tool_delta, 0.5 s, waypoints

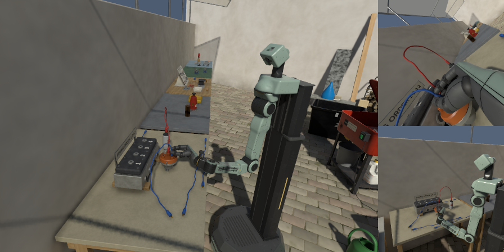R -69 725 1239, -100 -1 1, 1 -8 100, 7, tips 20 37 148, 31 61 150, 8 65 150, -13 50 71. Base. Camera 870, 2 40 91, 100 -4 0

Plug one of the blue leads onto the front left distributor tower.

R488497500500500500493t506551475i493475487m497474485r500502497 B500500500
